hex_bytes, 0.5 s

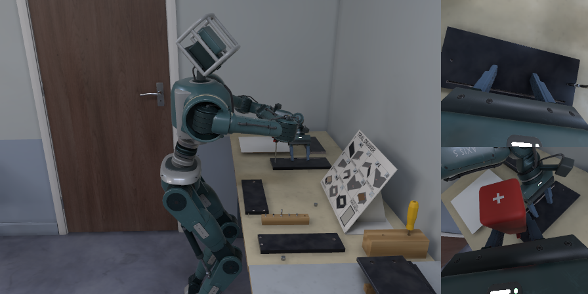R 275 651 1851, 38 69 61, 84 0 -53, 42. L 406 797 1866, 2 86 -51, -100 0 -3, 70. Base. Camera 829, 0 36 93, 100 1 0

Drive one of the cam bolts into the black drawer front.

7DC7FE8257FB80280AB598008008008008008005D1800800800
